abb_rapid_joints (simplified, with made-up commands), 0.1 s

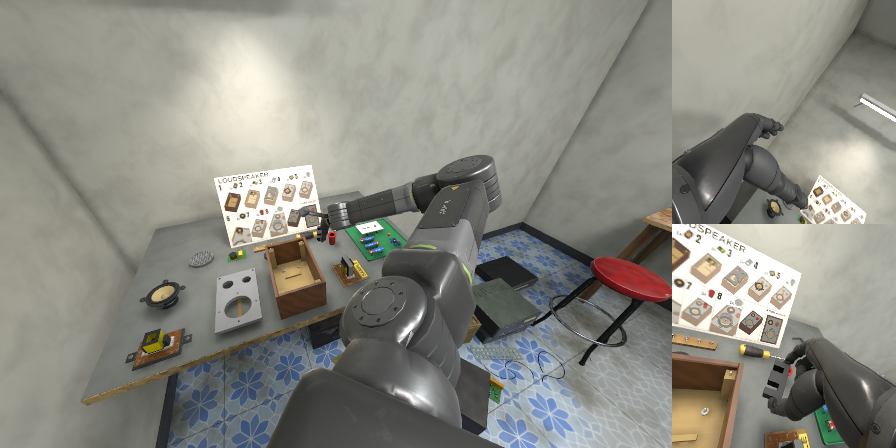R joints 60 109 -88 108 29 -44 110, 311 -671 149, 30 -10 -95, 37 -90 21, 32, tips 15 14 124, 16 79 125, 7 44 64, -10 41 57, -22 41 52. L joints 33 40 -2 124 -104 44 -114, 450 150 478, 18 -98 -7, -93 -14 -34, 96, tips 15 12 123, 21 -106 124, 4 -106 125, -13 -107 122, -28 -104 102. Torso joints 387. Base. Head -68 35. Camera 22 -84 637, 31 -76 -57, -93 -37 0
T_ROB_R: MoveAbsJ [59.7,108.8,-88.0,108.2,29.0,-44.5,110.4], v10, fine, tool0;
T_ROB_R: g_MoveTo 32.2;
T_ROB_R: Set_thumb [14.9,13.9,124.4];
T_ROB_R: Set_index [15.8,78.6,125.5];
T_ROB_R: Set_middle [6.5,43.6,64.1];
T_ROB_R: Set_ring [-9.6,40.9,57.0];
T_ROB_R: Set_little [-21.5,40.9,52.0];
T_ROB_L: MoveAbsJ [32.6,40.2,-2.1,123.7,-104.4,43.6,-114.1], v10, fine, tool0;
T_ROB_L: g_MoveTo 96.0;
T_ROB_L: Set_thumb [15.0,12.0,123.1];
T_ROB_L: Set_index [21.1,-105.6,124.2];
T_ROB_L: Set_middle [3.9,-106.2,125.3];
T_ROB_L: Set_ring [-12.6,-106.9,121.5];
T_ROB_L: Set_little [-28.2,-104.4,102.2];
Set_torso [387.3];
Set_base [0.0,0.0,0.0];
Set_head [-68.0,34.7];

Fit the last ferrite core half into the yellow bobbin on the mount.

T_ROB_R: MoveAbsJ [59.4,108.4,-84.1,115.3,23.4,-52.2,106.6], v300, fine, tool0;
T_ROB_R: g_MoveTo 17.5;
T_ROB_R: Set_thumb [17.0,41.1,119.3];
T_ROB_R: Set_index [18.2,51.5,119.4];
T_ROB_R: Set_middle [6.5,44.6,62.5];
T_ROB_R: Set_ring [-10.1,41.4,56.4];
T_ROB_R: Set_little [-21.3,41.3,51.7];
T_ROB_L: MoveAbsJ [32.6,40.1,-2.1,123.7,-104.5,43.7,-114.0], v10, fine, tool0;
Set_base [0.1,-0.1,0.0];
